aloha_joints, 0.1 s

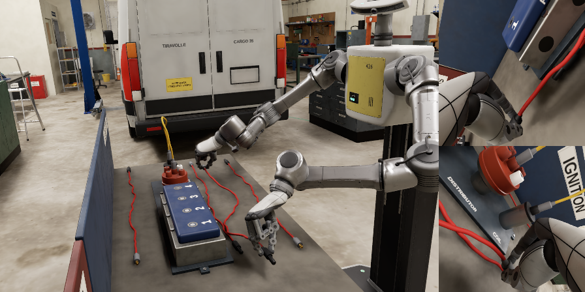R joints 44 33 -56 91 7 -91 53, 714 -238 62, 1 -46 -89, 99 -8 6, 2, tips 17 38 134, 17 66 136, 7 48 72, -10 44 63. L joints 35 53 -48 94 13 -72 46, 705 437 63, 3 46 -89, -100 -6 -7, 3, tips 16 -37 134, 17 -65 136, 7 -47 72, -11 -44 63. Torso joints 830. Base. Camera 1011 1219 604, -23 -93 -29, -96 26 -5
[0.605, 0.919, -0.843, 1.632, 0.225, -1.259, 0.805, 0.03, 0.016, -0.037, 0.134, 0.017, -0.065, 0.136, 0.007, -0.047, 0.072, -0.011, -0.044, 0.063, 0.768, 0.575, -0.980, 1.588, 0.116, -1.580, 0.931, 0.02, 0.017, 0.038, 0.134, 0.017, 0.066, 0.136, 0.007, 0.048, 0.072, -0.010, 0.044, 0.063, 0.830, 0.000, 0.000, 0.000]

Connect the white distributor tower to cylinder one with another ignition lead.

[0.570, 0.917, -0.764, 1.711, 0.252, -1.279, 0.899, 0.00, 0.019, -0.064, 0.124, 0.022, -0.037, 0.125, 0.007, -0.047, 0.069, -0.011, -0.045, 0.061, 0.752, 0.554, -0.907, 1.626, 0.110, -1.578, 1.019, 0.00, 0.018, 0.056, 0.127, 0.020, 0.045, 0.128, 0.007, 0.048, 0.069, -0.010, 0.045, 0.061, 0.829, 0.000, 0.000, 0.000]
